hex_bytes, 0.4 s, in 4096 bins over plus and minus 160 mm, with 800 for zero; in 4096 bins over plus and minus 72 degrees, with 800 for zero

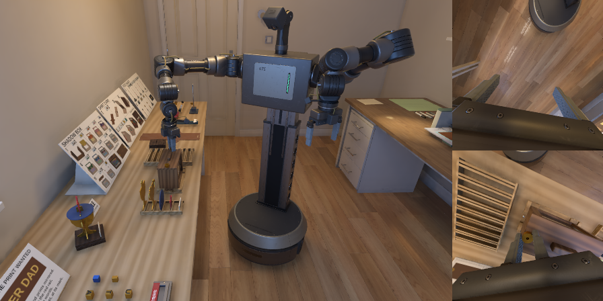R -267 647 1244, 0 100 0, 60 0 -80, 21. L 364 454 949, 1 100 0, 92 0 40, 110. Base. Camera 793, 0 47 88, 100 -1 0

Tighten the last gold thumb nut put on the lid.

800800800800800800AED800800800800800800000800800800
